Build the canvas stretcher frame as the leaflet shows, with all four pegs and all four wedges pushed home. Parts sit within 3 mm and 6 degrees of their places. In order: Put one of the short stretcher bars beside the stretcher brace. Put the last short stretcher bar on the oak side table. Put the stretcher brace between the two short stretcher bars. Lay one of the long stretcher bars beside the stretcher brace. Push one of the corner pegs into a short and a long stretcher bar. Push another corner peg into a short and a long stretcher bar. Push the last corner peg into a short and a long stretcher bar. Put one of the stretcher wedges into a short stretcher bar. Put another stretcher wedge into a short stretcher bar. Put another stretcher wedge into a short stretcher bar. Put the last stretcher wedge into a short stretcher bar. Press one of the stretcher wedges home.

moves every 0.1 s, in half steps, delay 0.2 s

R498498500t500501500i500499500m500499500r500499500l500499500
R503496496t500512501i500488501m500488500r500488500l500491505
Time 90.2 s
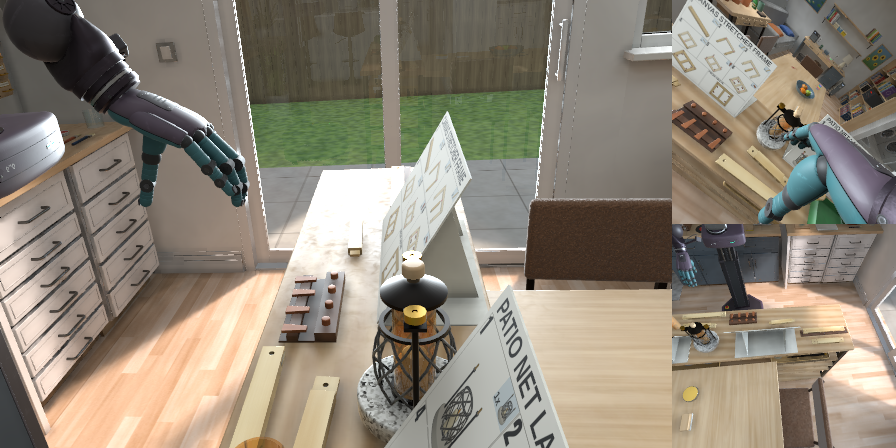C525 R453557404500600500600500500096t515488623i521606624m504606625r487607622l472604602e388436439

R511494492500504500500t500511501i500487501l500492504
R523508483500506500500t500514501i500487501m500488500r500489500
R529530478500506500500t500513500i500488500m500488500r500488500l501490504
R539562469500508500500t500513500i500489500m500488500r500488500l500488502
R544590464500508498500t500501500i500502500m500497500r500494500l500495501
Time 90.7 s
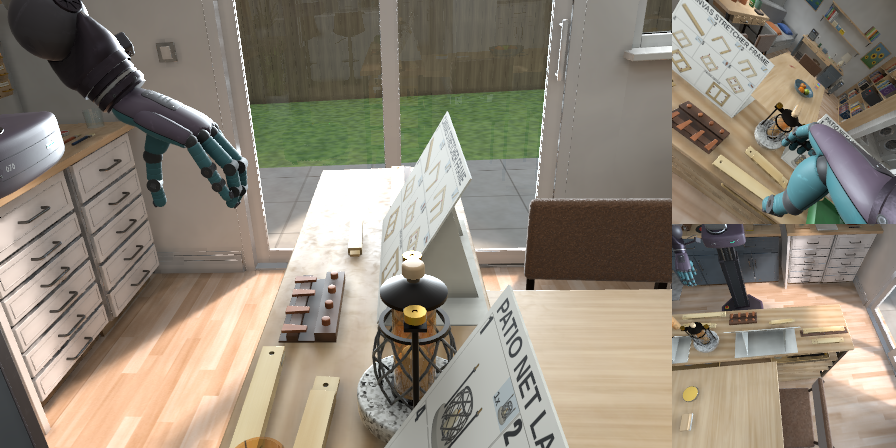C525 R455557402500600500600500498075t515502624i521591626m504593625r488594622l473594608e390436439

R549608459500508498500t500511500i500496500m500497500r500494500l500495500
R549616457500508498500t500503500m500496500
R549620455500508500500t501514498i500491499m500495499r500497500
R549620455498508500500t500499500i500498500m500497500
R549622455498508498500m500499500e597616472
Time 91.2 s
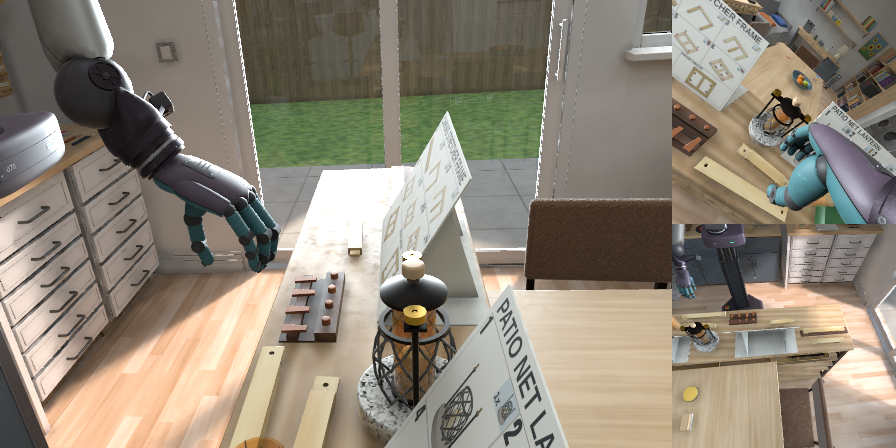C525 R465577395500600501600500493052t515515625i521581626m504583625r488581622l473583610e410449433

R549622457498508498500e587620474
R547622456500508498500e575622473
R547622458498508498500
R542620460498508498500
R539614465498508498500
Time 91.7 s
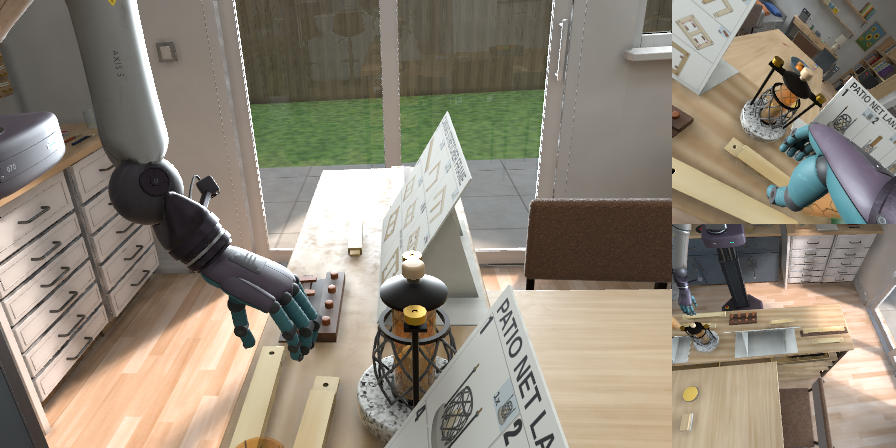C525 R476602385500600501599501487052t515514625i521580626m504581625r488581622l473583610e430472426

R530598472
R521576479
R512548490
R505524497
hold
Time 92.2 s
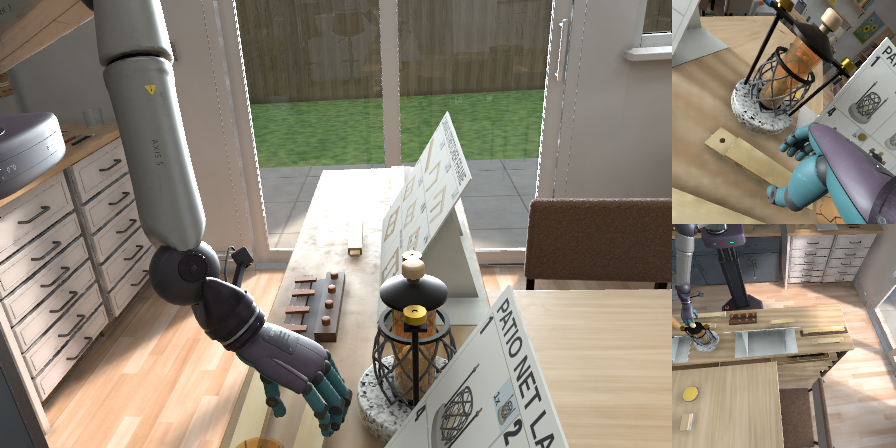C525 R483624379500600500599500483052t515514625i521580626m504581625r488581622l473583610e438494420

hold
R498498500
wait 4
R496496499
hold
hold
hold
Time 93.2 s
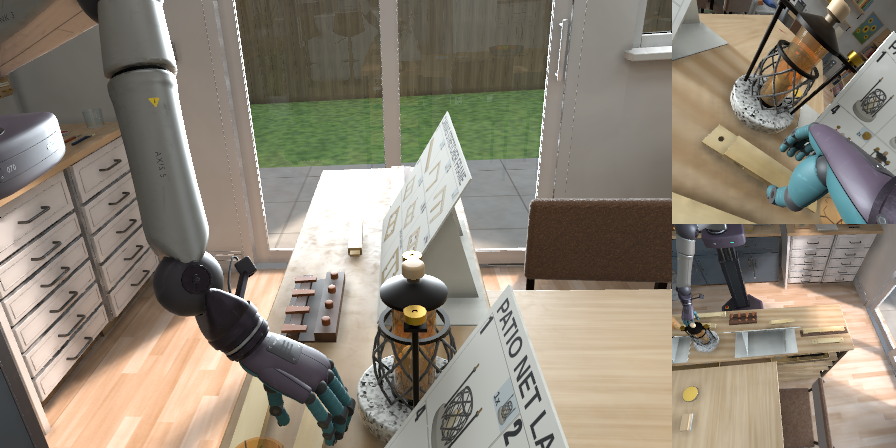C525 R483626379500600500599500483052t515514625i521580626m504581625r488581622l473583610e438497420

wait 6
R500508502502502500500
R500518500502502502500
R500526500
R500528500
R498526500
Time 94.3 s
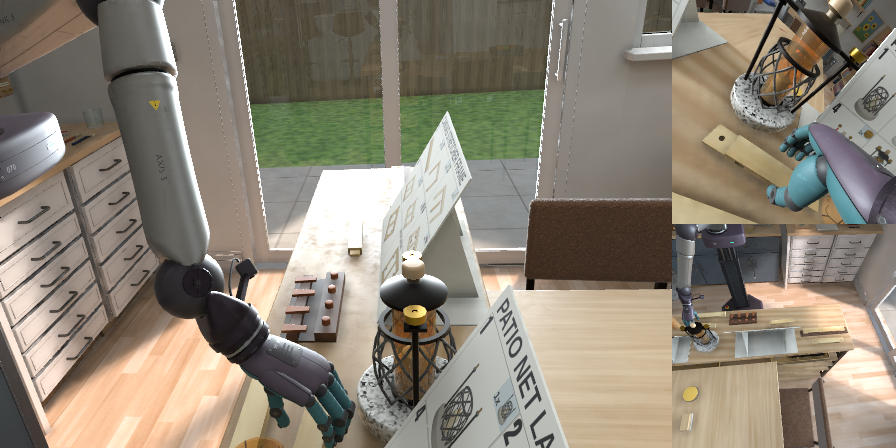C525 R483627379500600501598500482052t515514625i521580626m504581625r488581622l473583610e438498419

R498526502t500501500i500499500r500498500l500499500
R498520500t500505500i500497500m500499500
R498514502t500501500i500499500m500500501
R498508500m500498500
hold
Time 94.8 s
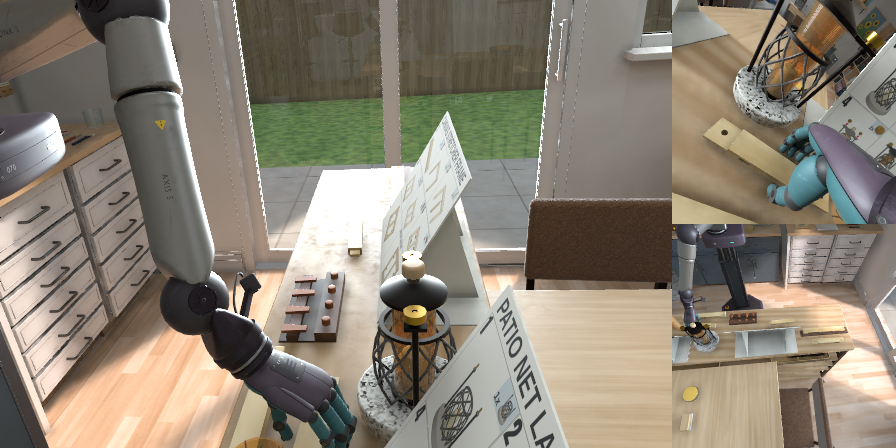C525 R483633379499600501598501482049t515516625i521579626m504580625r488579622l473582610e439503418

hold
Rt500506500i500493500m500494500r500494500l500496500
Rt500512500i500488500m500488500r500488500l500490500
Rt500512500i500488500m500488500r500488500l500490500
Rt500504499i500497499m500499499r500493500l500492500
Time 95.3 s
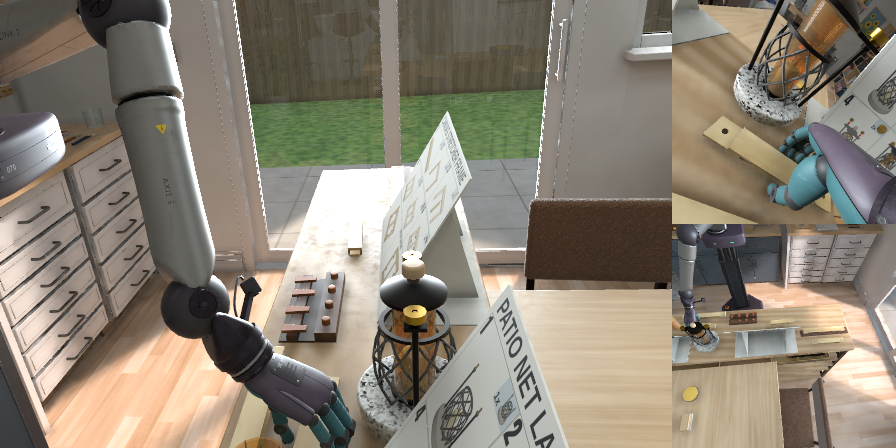C525 R483633379499600501598501482043t515518625i521575626m504576625r488576622l473579610e439504418

Rt501514496i500494498m500499499r500498499l500495500
Rt502525492i500489496m500497498r500496499
Rt502528491i499486496m500494498
Ri499483496m500492498l500498500
R498496502
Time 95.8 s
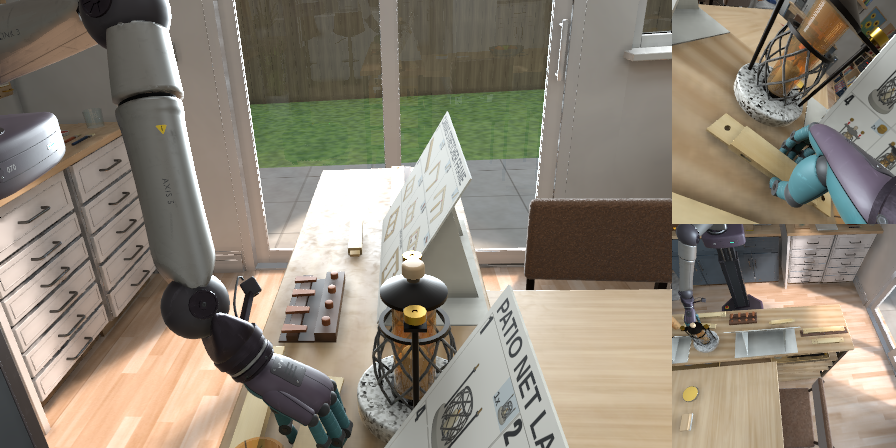C525 R483633379499600501598501482031t516525624i521571625m504571625r487569622l473569610e439504418

Rr501495498
R498494500
R498492500
R498486500
R498480500t500527491r500497499
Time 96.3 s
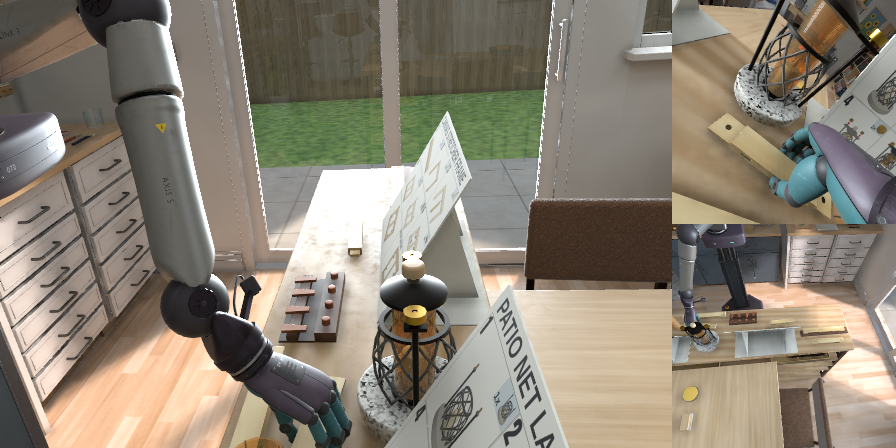C525 R483633379499600501598501482030t516525624i521570626m504570625r488568621l473567610e439504418

R500474500e500482512
R500468502e499476510
R498468502
R498474502
hold
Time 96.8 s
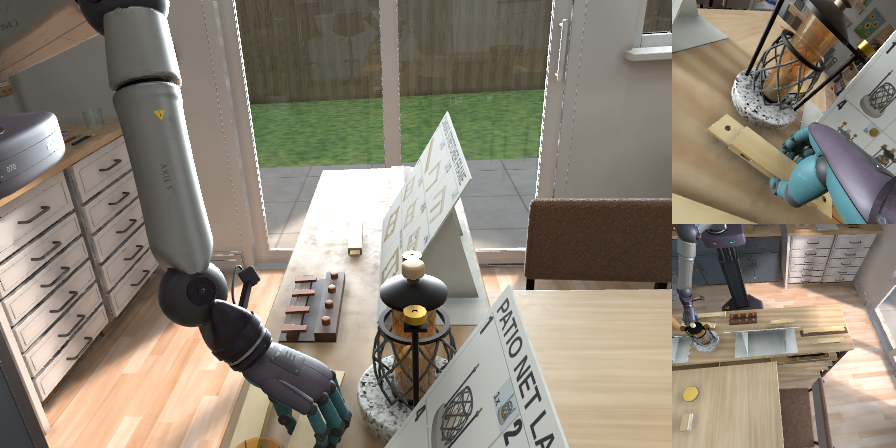C525 R483629379499600500598501482030t516525624i521570626m504570625r487569621l473567610e439501419

hold
hold
R498498500t499526491
hold
R498490502
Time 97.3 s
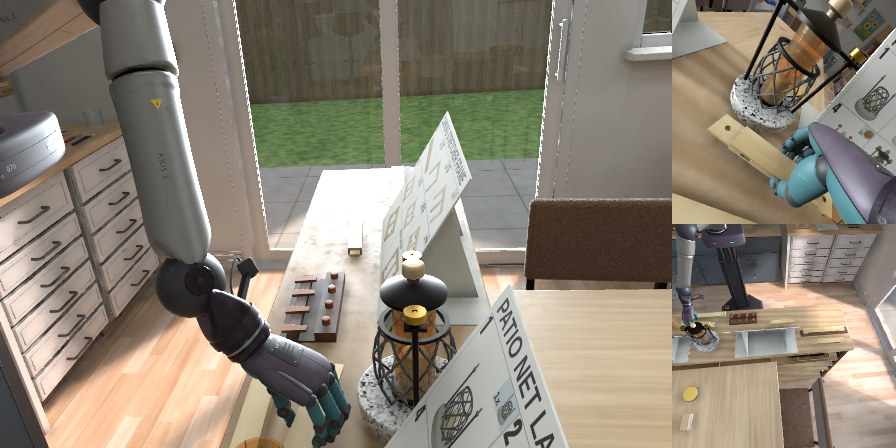C525 R483626379499600501598501482030t516525624i521570626m504570625r487569621l473567610e439498420

R495474503
R492456515500506500500
R484440528500516500500
R479432545500526498500
R473432561500534498500
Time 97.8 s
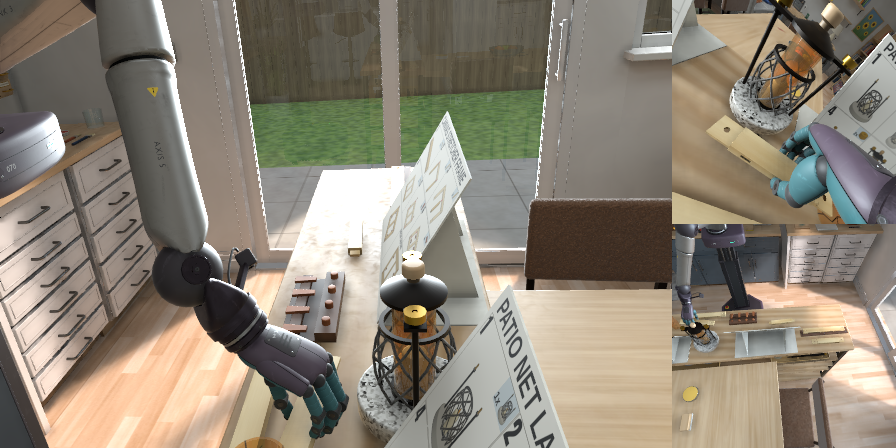C525 R483622380499600501598501481030t515524624i521570626m504570625r487569621l473567610e438495420

R469438572500538500500
R466446582500540500500
R465454584502540500500
R468462580500536500500
R474472569500530500500
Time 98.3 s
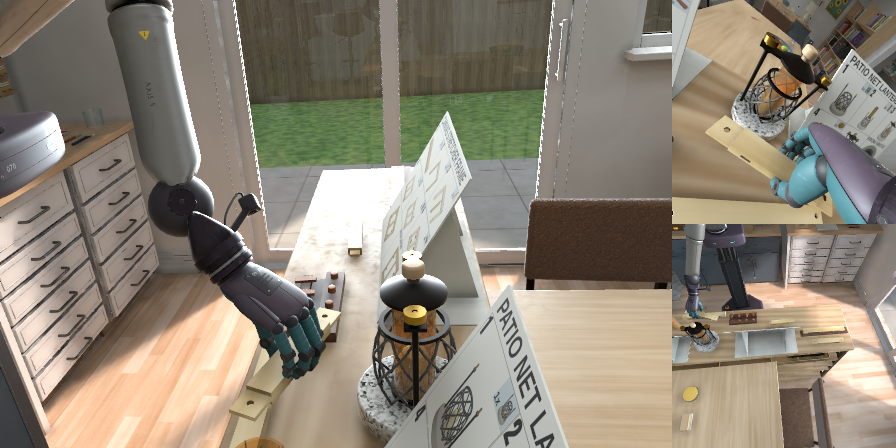C525 R477609393501600501590500457030t515524624i521570626m504570625r487569621l473567610e436481438

R480482554500522500500
R487488534500516500500
hold
hold
hold
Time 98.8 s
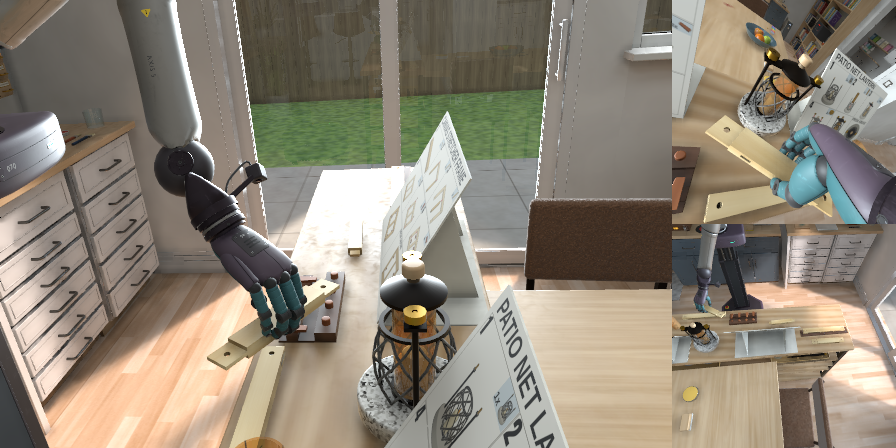C525 R473604406501600501581500441030t515524624i521570626m504570625r487569621l473567610e432476458

hold
R498498500
hold
B501505500
B504513500
B507522500
B510531500
